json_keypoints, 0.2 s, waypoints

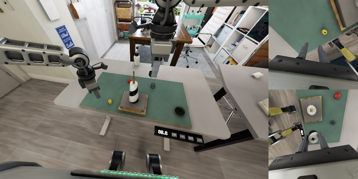R 400 -50 259, 0 0 -100, 100 -3 0, 33. L 405 227 90, 0 0 -100, -82 -58 0, 34. Base. Head 4 49. Camera 118 5 469, 65 4 -75, 7 -100 0
{"right": {"points": [400.2, -50.6, 378.6, 373.9, -49.8, 258.6, 426.5, -51.2, 258.6]}, "left": {"points": [404.9, 227.4, 209.6, 382.5, 211.8, 89.6, 427.0, 243.2, 89.6]}, "base": [0.0, 0.0, 0.000], "head": [0.068, 0.855]}

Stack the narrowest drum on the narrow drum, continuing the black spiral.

{"right": {"points": [401.9, -40.8, 387.5, 377.8, -36.2, 267.5, 426.0, -45.1, 267.5]}, "left": {"points": [404.8, 227.4, 209.6, 382.5, 211.8, 89.6, 427.0, 243.2, 89.6]}, "base": [-0.1, 0.0, 0.000], "head": [0.069, 0.853]}
